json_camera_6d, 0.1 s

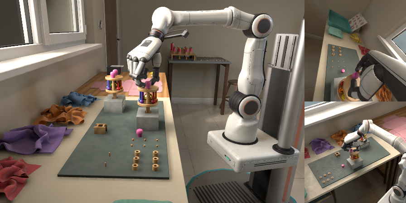R -21 -59 926, -2 95 31, -61 23 -76, 18, tips 24 39 155, 24 94 157, 9 62 105, -14 57 94, -30 55 84. Base. Camera 410, 1 -95 -30
{"arm": {"position": [-0.021, -0.059, 0.926], "rotation": [0.792, 0.205, -0.575, -0.610, 0.230, -0.758], "gripper": 0.018, "thumb": [0.024, 0.039, 0.155], "index": [0.024, 0.094, 0.157], "middle": [0.009, 0.062, 0.105], "ring": [-0.014, 0.057, 0.094], "little": [-0.030, 0.055, 0.084]}, "base": [0.000, 0.000, 0.000]}

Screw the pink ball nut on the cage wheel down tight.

{"arm": {"position": [-0.021, -0.058, 0.926], "rotation": [0.825, 0.184, -0.535, -0.566, 0.237, -0.790], "gripper": 0.010, "thumb": [0.024, 0.043, 0.155], "index": [0.025, 0.088, 0.157], "middle": [0.009, 0.062, 0.106], "ring": [-0.015, 0.058, 0.093], "little": [-0.030, 0.055, 0.084]}, "base": [0.000, 0.000, 0.000]}
